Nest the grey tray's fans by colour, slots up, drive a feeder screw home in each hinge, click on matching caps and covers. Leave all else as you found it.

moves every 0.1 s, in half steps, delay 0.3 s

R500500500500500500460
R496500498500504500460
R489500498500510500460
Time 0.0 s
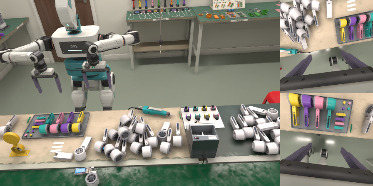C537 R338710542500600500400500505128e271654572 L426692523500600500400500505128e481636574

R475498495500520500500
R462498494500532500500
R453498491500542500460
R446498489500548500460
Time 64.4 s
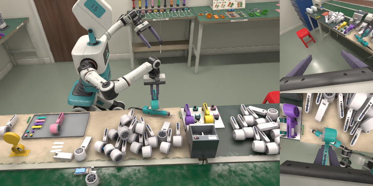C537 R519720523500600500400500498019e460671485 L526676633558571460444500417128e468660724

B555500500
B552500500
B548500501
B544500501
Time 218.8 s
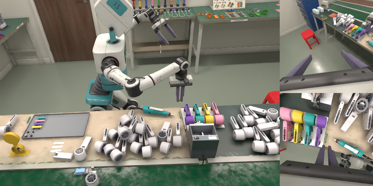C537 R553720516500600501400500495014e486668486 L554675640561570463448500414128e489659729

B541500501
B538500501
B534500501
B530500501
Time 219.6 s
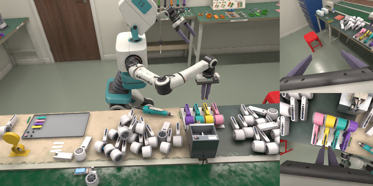C537 R592720519500600501400500494014e526668487 L592675642561570464449500414128e527659731

B508500500
hold
hold
hold
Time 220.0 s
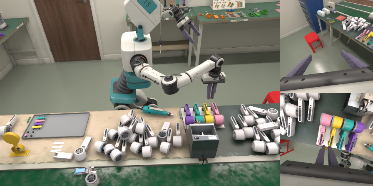C537 R599720519500600501400500494014e532668488 L599675643561571464449500414128e533659731

hold
hold
R496502491500500500490
R491506477500502500500
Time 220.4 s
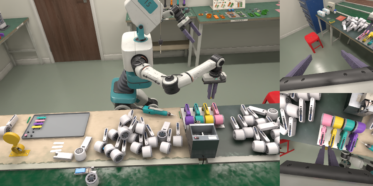C537 R599720519500600501400500494014e532668488 L599675643561570464449500414128e533659731

R484512455500504500500
R477516438500506500500
R474518430500506500500
R475516432500506500500
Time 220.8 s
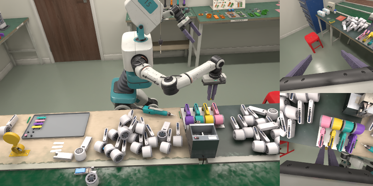C537 R597722514500600501400500495013e529669485 L599675643561570464449500414128e533660731

R482512449498506501500
R490508468
R494504485
R497502495500500500500
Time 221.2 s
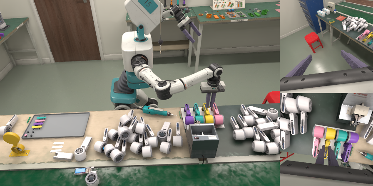C537 R592725500500600501400500500013e521671481 L599675643561570464449500414128e533660731

R500500500
hold
hold
hold
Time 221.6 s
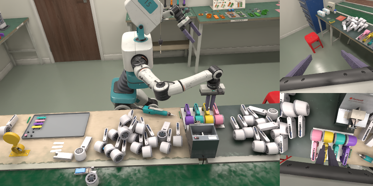C537 R591725498500600501400500500013e520672481 L599675643561570464449500414128e533660731

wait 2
R500512500
R502522499
R502528499
R500528500
R500524500
R500520500
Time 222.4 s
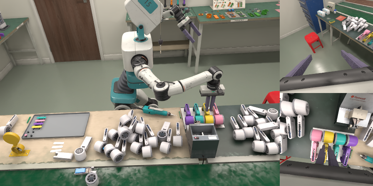C537 R592728498500600501400500500013e520673480 L599675643561570464449500414128e533659731

R500518500
R500520500
R500526500
R499530498
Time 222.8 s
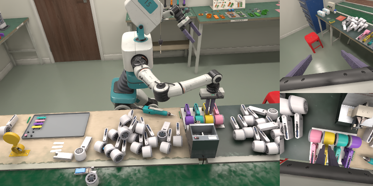C537 R592733498500600500400500500013e519674480 L599675643561570464449500414128e533659731

R499532498
R499532498499500503500
hold
hold
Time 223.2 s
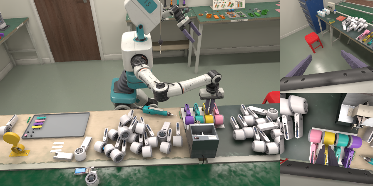C537 R592733498501600501400501500013e519674480 L598675643561570464449500414128e533659731

R499524498
R499516498
R499508498
R500502500498500501510
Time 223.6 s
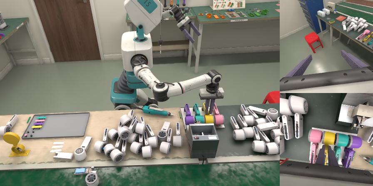C537 R592733498501600500400501500013e519674480 L598675643561570464449500414128e533660731

R500500500500500500509
hold
hold
hold
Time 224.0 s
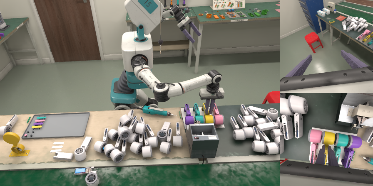C537 R592733498500600500400500500013e519674480 L599675643561570464449500414128e533660731

hold
R500498500
R500488500
R500476500
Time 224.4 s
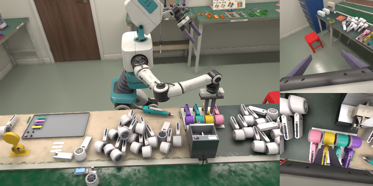C537 R592733498500600500400500500022e519674480 L599675643561570464449500414128e533659731

R502462506
R501454516
R499460534e512482506
R500470549
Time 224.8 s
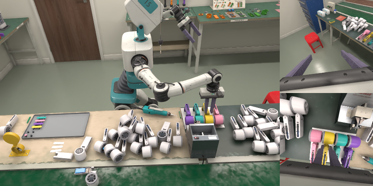C537 R592729498500600500400500500022e520673480 L599675643561570464449500414128e533659731

R501480543
R500490529
R500496514
R499498506
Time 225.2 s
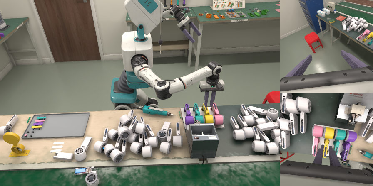C537 R592722505501600500400501500022e522670482 L599675643561570464449500414128e533659731

hold
hold
hold
hold
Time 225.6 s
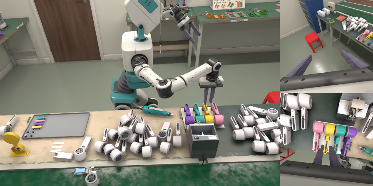C537 R592720509500600500400500500022e523670482 L599675643561570464449500414128e533659731

B499500500
B496500500
B492500500
B487500500
B483500500
B479500500
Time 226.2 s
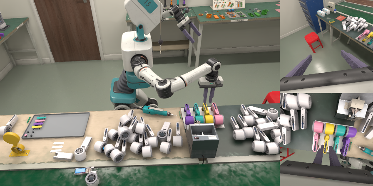C537 R591720509500600500400500500022e523670482 L598675643561570464449500414128e532659731

B475500499
B471500499
B467500499
B464500500
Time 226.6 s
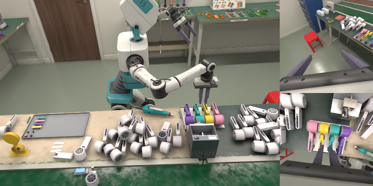C537 R581720509500600500400500500022e513670482 L588675642561570464449500414128e523659731

B460500500
B456500500
R500500500 B453500499
B450500499
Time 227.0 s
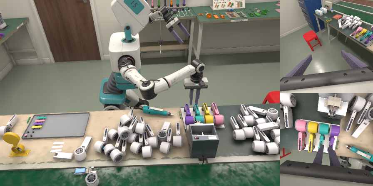C537 R568720508500600500400500500022e501670481 L575675642561570464449500414128e512659730

B446500499
B443500499
B441500499
B438500499
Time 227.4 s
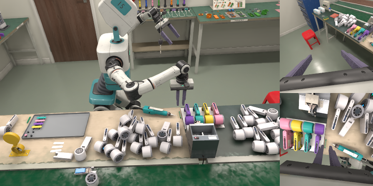C537 R544720507500600500400500501022e475670480 L551675641561570463449500414128e486659729

B436500499
B434500499
B432500499
B430500499
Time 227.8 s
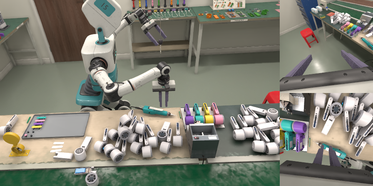C537 R520720506500600500400500501022e455670480 L528675640561570463449500414128e466659728

B428500499
B427500499
B426500499
B426500499
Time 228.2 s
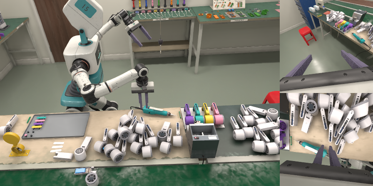C537 R485720504500600500400500501022e417670478 L494675638561570463448500414128e429659727

B425500499
B425500499
B424500499
B424500499
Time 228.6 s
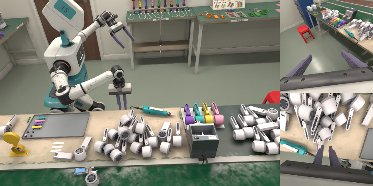C537 R453720503500600500400500502022e384670477 L461675637561570463448500415128e397659726

B425500499
B426500499
B427500499
B428500499
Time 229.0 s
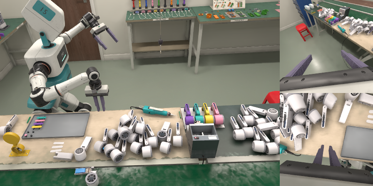C537 R419720502500600500400500502022e350670476 L428675636560570463448500415128e364659725

B429500499
B431501499
B433501499
B435500499
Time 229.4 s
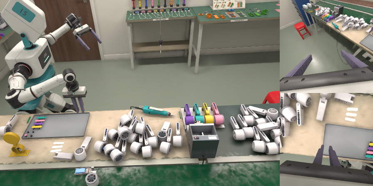C537 R387720501500600500400500502022e318670476 L397675635560570462447500415128e333659724

B436499499
B439500499
B442500499
B445500499
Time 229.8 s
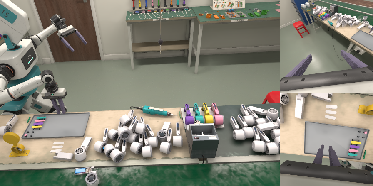C537 R358720500500600500400500503022e289670475 L368675634560570462447500415128e305659723

B448500500
B451500500
B454500499
B457500499
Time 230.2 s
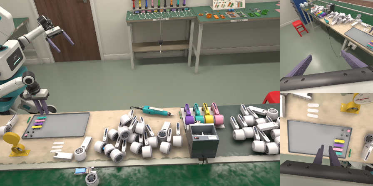C537 R333720500500600500400500503022e264670475 L344675633560570462447500415128e280659723

B461500499
B465500500
B469500500
B473500500
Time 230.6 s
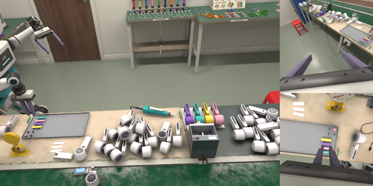C537 R314720499501600500400500503022e245670474 L325675633560570462447500415128e262659723

B477500499
B481500499
B485500500
B490500500
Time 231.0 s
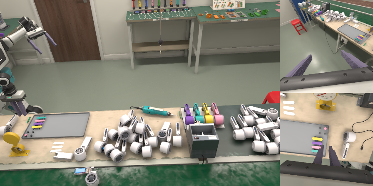C537 R303720499500600500400500503022e235670474 L314675633560570462447500415128e252659723

B494500500
hold
hold
hold
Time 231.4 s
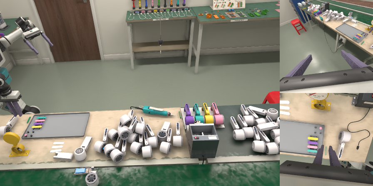C537 R297720499500600500400500503022e228670474 L308675632560570462447500415128e245659722

hold
hold
R506508488
R513518474
R524532454500498500500
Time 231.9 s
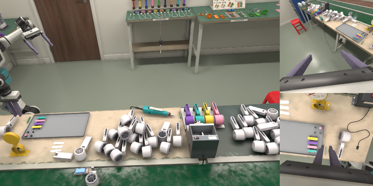C537 R297720499500600500400500503022e228670474 L308675633560570462447500415128e245659722

R532544437
R536548429500498500500
R537546431500496500500
R529536446
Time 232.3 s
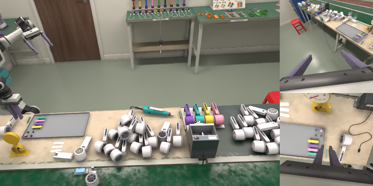C537 R300724493500600501400500502022e229671474 L308675633560570462447500415128e245659722

R518522466
R509510484
R504502495
hold
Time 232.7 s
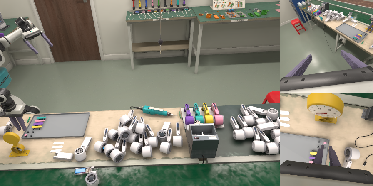C537 R307734479499600501400499500022e233673476 L308675632560570462447500415128e245659722

R500500500499500498500
R500500500
hold
hold
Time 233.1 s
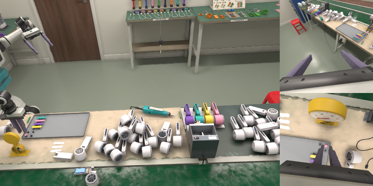C537 R308735477500600501400500500022e233673476 L308675633560570462447500415128e245659722

R501508502
R501518502
R501528502
R501534502498500501500
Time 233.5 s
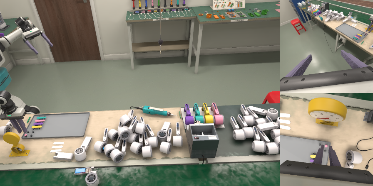C537 R308735477501600500400501500022e233674476 L308675633560570462447500415128e245659722

R503530501
R500520500
R499508498
R500502500
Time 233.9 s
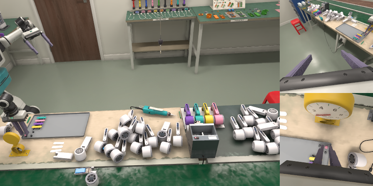C537 R309741478500600500400500500022e233675476 L308675632560570462447500415128e245659722

hold
R500500500500500500496
hold
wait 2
R500500500500500500496
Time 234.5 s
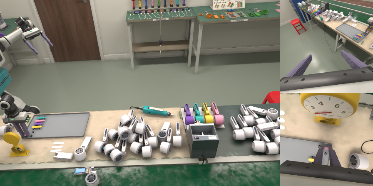C537 R309743478500600500400500500022e233676477 L308675632560570462447500415128e245659722

hold
R500500500500500500496
hold
R500500500500500500497
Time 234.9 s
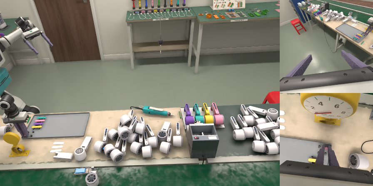C537 R309743478500600500400500500014e233676477 L308675633560570462447500415128e245659722

R500500500500500500497
R500500500500500500497
R500500500500500500497
R500500500500500500506
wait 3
R500486500
R500466500
R500440500
R499422506
R492428535
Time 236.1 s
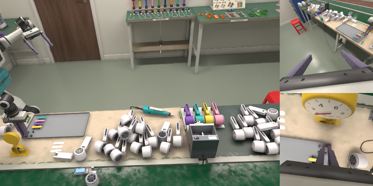C537 R309740478500600500400500500013e233675477 L308675632560570462447500415128e245659722

R484446565e497480499
R480466584e494484499
R477480594e501488502
R477486594
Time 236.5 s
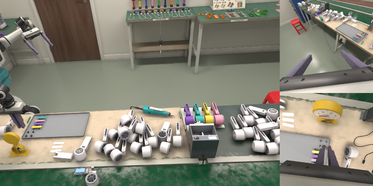C537 R307725485500600499400501500013e233671477 L308675632560570462447500415128e245659722

R478486588
R483490567
R491494543
R496498519
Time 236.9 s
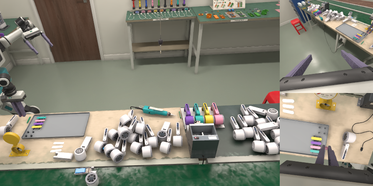C537 R302721504500600499400500500013e234669477 L308675633560570462447500415128e245659722

hold
R500500500
hold
hold
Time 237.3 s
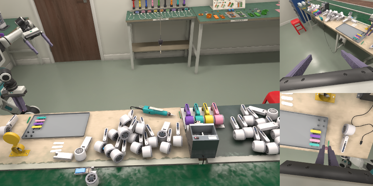C537 R301720510500600499400500500013e235668478 L308675632560570462447500415128e245659722

B502500500
B506500500
B510500500
B514500500
B518500500
R500500500 B522500500
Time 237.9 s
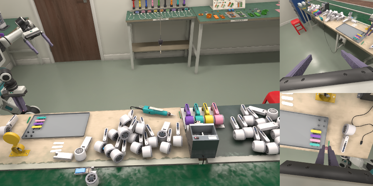C537 R302720510500600500400500500013e237668478 L309675633560570462447500415128e247659722

B526500500
B530500501
B534500501
B537500500
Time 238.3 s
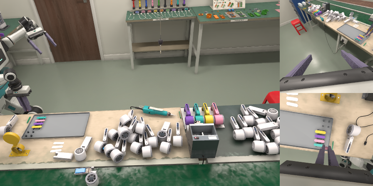C537 R309720510500600500400500500013e243668478 L316675633560570462447500415128e253659722

B540500500
B544500500
B547500500
B550500500
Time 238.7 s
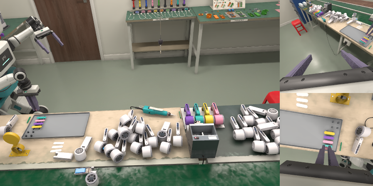C537 R326720510500600500400500500013e262668478 L333675633560570462447500415128e272659723

B553500501
B556500501
B559500501
B561500500
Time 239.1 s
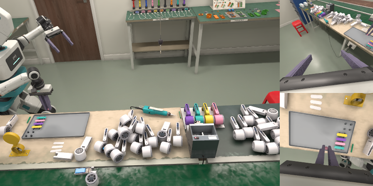C537 R347720511500600500400500500013e284668478 L354675633560570462447500415128e294659723

B564500500
B566500501
B568500501
B569500500
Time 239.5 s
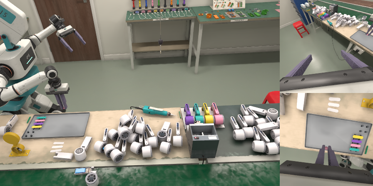C537 R370720511500600500400500500013e304668479 L376675634560570462447500415128e313659723

B571500500
B572500501
B573500501
B574500501
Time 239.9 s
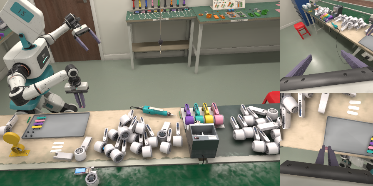C537 R403720512500600500400500500013e342668479 L410675634560570462447500415128e350659724

B575500500
B576500500
B576500501
B575500501
